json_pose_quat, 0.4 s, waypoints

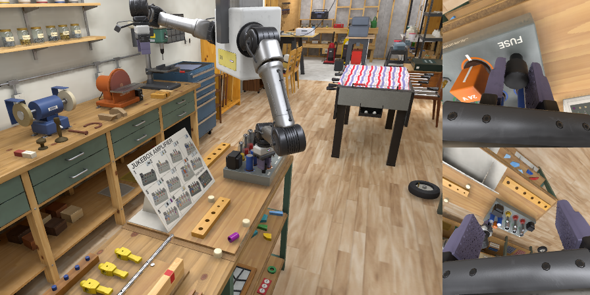R 416 -171 628, 0 0 -100, 0 -100 0, 94. L -32 141 109, 0 0 -100, 96 28 0, 28. Base. Camera 624 1345 808, -32 -86 -41, -93 36 -2
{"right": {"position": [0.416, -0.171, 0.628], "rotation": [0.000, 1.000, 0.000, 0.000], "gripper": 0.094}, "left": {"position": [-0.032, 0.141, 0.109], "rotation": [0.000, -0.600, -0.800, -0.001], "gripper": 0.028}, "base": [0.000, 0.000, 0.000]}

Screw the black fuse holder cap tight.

{"right": {"position": [0.415, -0.170, 0.627]}, "left": {"position": [-0.033, 0.142, 0.110], "rotation": [-0.001, -0.668, -0.744, -0.001], "gripper": 0.043}, "base": [0.000, 0.000, 0.001]}
